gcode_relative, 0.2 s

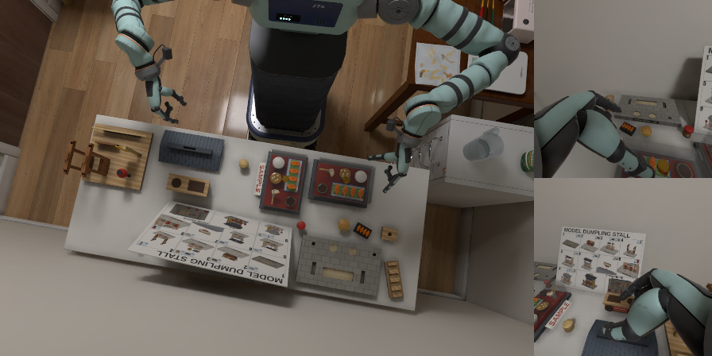R 388 -311 246, 17 64 -74, 97 -26 0, 26, tips 13 12 104, 12 66 105, 5 36 62. L 494 260 212, 32 -57 -75, -87 -50 0, 61, tips 13 11 103, 12 -89 104, 6 -36 62. Base. Camera 675 -33 1184, -14 -1 -99, -11 99 0

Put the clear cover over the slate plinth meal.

T1 G91 G1 X0.0 Y0.0 Z0.0 A0.0 B0.0 C0.0 S26.3
T2 G91 G1 X1.2 Y2.5 Z4.1 A-0.3 B-0.3 C-0.9 S60.4
